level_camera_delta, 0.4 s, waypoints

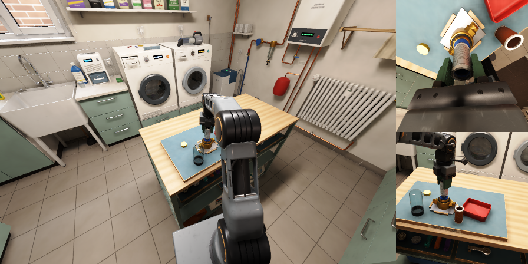R 57 493 591, 0 100 0, 99 0 -11, 37. Camera 656, 0 66 76, 100 0 0

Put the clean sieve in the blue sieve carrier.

R500517500500500500515
